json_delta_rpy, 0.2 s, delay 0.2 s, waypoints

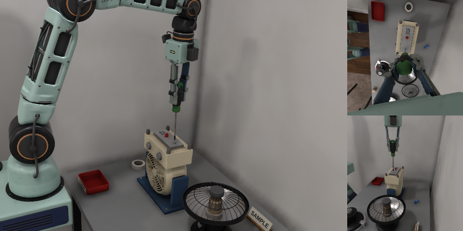R 490 57 399, 0 2 -100, 92 40 1, 30. Base. Camera -111 -945 841, 47 79 -40, 87 -48 7

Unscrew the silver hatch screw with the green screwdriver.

{"arm": {"position": {"x": 0.3, "y": 0.8, "z": -0.3}, "rotation": {"roll": 0.0, "pitch": 0.3, "yaw": -53.2}, "grip": 0.15}, "base": {"forward": -0.5, "left": -0.1, "turn_left": 0.0}}
